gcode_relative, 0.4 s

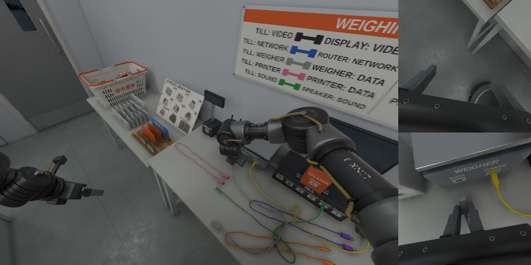R 622 -197 44, 35 -35 -87, -71 -71 0, 16. L 414 424 137, 41 -7 -91, -17 -98 0, 110. Base. Head 0 42. Camera 134 0 683, 74 0 -67, 0 -100 0

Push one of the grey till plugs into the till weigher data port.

T1 G91 G1 X10.5 Y-11.4 Z-0.3 A0.0 B0.0 C0.0 S0.0
